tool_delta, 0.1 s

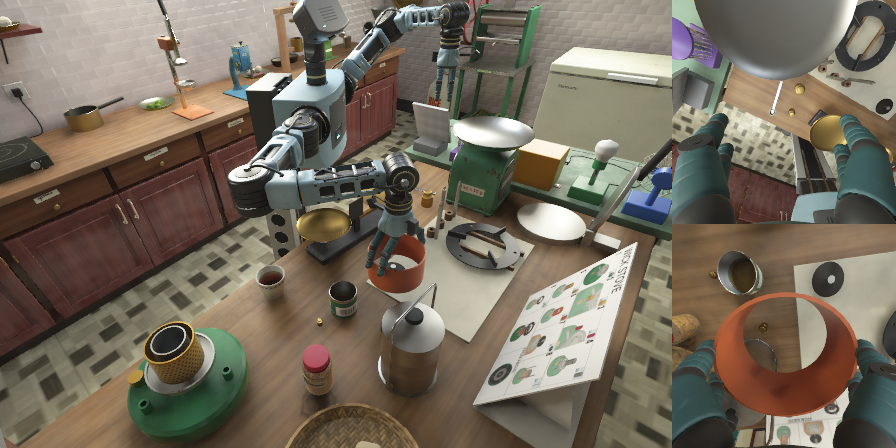R 115 590 638, 2 100 0, 75 -1 66, 112, tips 19 -73 126, 19 76 125, -19 76 125, -19 -73 127. L 340 396 1218, 0 100 0, -25 0 -97, 112, tips 19 66 131, 19 -66 131, -19 -66 131, -19 66 131. Base. Camera 815, -3 61 79, 100 5 0

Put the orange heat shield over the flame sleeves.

R540421475500501502500t500514506i500475509m500474509r500525508 L500500500500500500500 B500500500
